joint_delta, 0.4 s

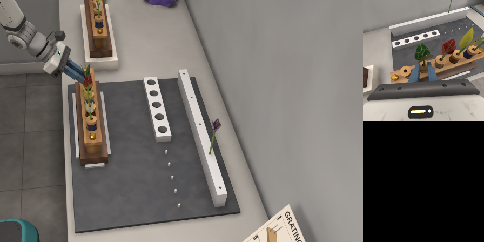R joints -41 23 138 -108 41 156, 490 186 168, 75 -19 -64, -24 -97 0, 18. Torso joints 562. Base. Camera 481 -999 1154, 21 68 -70, 98 -20 9

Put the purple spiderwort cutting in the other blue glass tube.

R455398542612504407504 B500500500
